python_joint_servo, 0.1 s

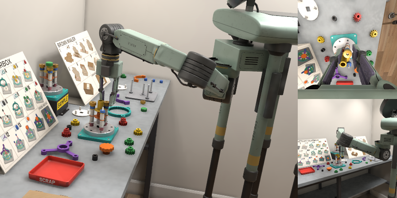R joints -54 110 76 110 66 96 61, 656 -40 130, 0 1 -100, -86 51 0, 28. Torso joints 576. Base. Camera 951 1309 600, -30 -90 -31, -95 29 10
arm.servo_j([-0.944, 1.925, 1.322, 1.927, 1.154, 1.673, 1.060])
arm.gripper.move(0.028)
torso.move(0.576)
base.move(0.000, 0.000, 0.000)

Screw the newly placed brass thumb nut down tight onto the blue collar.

arm.servo_j([-0.944, 1.925, 1.322, 1.927, 1.154, 1.673, 1.059])
arm.gripper.move(0.013)
